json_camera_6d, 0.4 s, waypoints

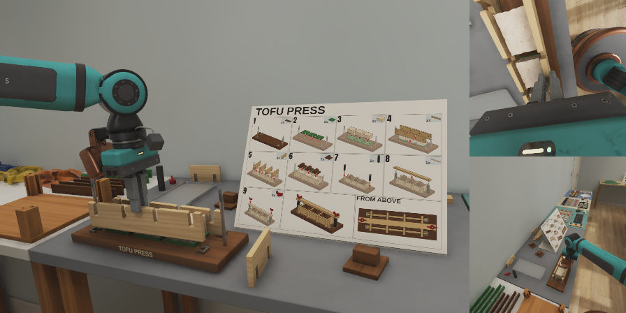R -194 97 704, 10 97 21, -45 23 -86, 9. Base. Camera 1185, -7 -97 -22
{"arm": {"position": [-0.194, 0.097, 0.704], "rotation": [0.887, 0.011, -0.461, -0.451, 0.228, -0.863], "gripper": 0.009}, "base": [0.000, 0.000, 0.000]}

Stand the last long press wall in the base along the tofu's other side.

{"arm": {"position": [-0.193, 0.104, 0.705], "rotation": [0.887, 0.011, -0.461, -0.451, 0.228, -0.863], "gripper": 0.001}, "base": [0.000, 0.000, 0.000]}
